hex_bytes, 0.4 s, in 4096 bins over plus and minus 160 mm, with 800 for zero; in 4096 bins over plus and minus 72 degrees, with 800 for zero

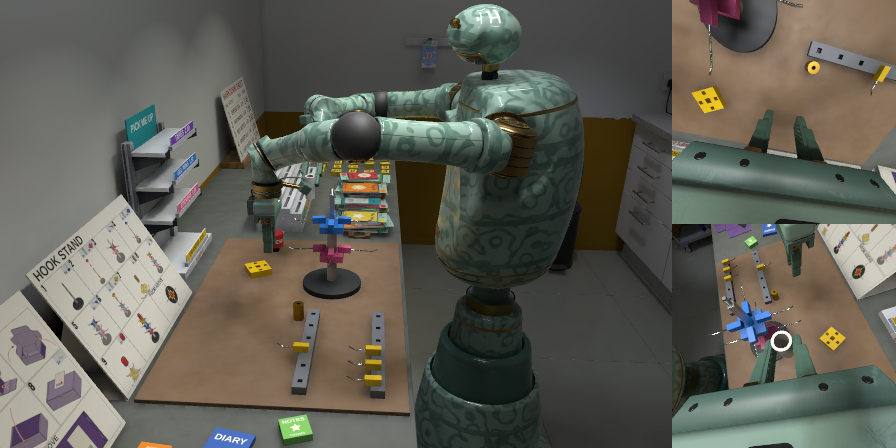R -64 487 1473, -12 74 -66, -99 -1 17, 23. L -151 572 1264, 0 100 -1, -5 -1 -100, 30. Base. Camera 1549, 0 38 92, 100 0 0

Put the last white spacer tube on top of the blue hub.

A3856762886384179BFFF96FA71A517FC7F4708BAB800800800
